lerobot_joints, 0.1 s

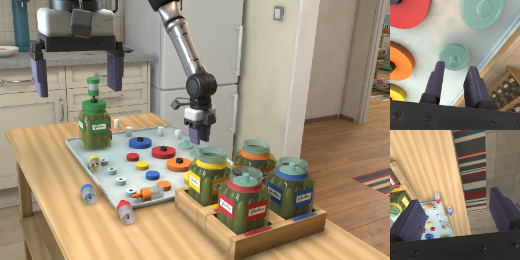R joints 56 11 -70 84 56 -97 65, 518 10 1190, 0 0 -100, 0 -100 0, 94. L joints -48 35 3 82 45 -38 3, 8 515 867, 0 0 -100, -26 97 0, 31. Torso joints 679. Base. Camera 1127 -144 1330, -82 47 -32, 49 87 4
{"right_j1.pos": 56.4, "right_j2.pos": 10.6, "right_j3.pos": -70.2, "right_j4.pos": 83.8, "right_j5.pos": 55.5, "right_j6.pos": -97.3, "right_j7.pos": 65.1, "right_grip.pos": 100, "left_j1.pos": -48.0, "left_j2.pos": 35.5, "left_j3.pos": 3.5, "left_j4.pos": 81.6, "left_j5.pos": 44.6, "left_j6.pos": -37.7, "left_j7.pos": 2.7, "left_grip.pos": 33, "t1.pos": 679.0, "forward.pos": 0.0, "left.pos": 0.0, "turn_left.pos": 0.0}

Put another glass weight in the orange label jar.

{"right_j1.pos": 56.4, "right_j2.pos": 10.6, "right_j3.pos": -70.2, "right_j4.pos": 83.8, "right_j5.pos": 55.6, "right_j6.pos": -97.4, "right_j7.pos": 65.1, "right_grip.pos": 100, "left_j1.pos": -47.2, "left_j2.pos": 35.3, "left_j3.pos": 3.0, "left_j4.pos": 80.5, "left_j5.pos": 44.7, "left_j6.pos": -37.4, "left_j7.pos": 2.3, "left_grip.pos": 33, "t1.pos": 678.8, "forward.pos": 0.0, "left.pos": 0.0, "turn_left.pos": 0.0}
